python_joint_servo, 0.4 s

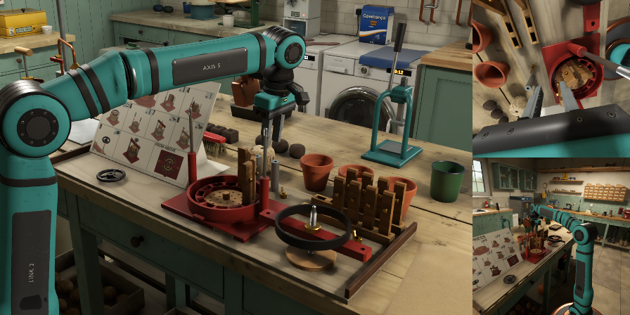R joints -1 3 84 5 94 -110, 679 36 197, -3 9 -99, -93 -36 0, 34. Camera 15 -969 660, 45 80 -39, 87 -49 0
arm.servo_j([-0.023, 0.055, 1.468, 0.096, 1.648, -1.914])
arm.gripper.move(0.034)

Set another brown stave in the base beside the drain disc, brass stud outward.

arm.servo_j([0.105, 0.165, 1.347, -0.057, 1.596, -2.044])
